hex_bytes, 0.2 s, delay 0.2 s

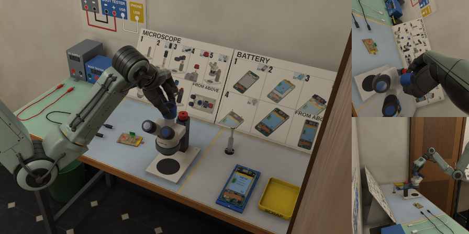R -14 618 890, 45 89 0, 2 -1 100, 36, tips 19 28 148, 31 82 150, 8 83 150, -14 51 67. Base. Camera 863, 1 59 81, 100 -1 0

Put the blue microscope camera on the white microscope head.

7FA8017F3800800800A7D8037EB7FC8028128077FF811804800800800800800800
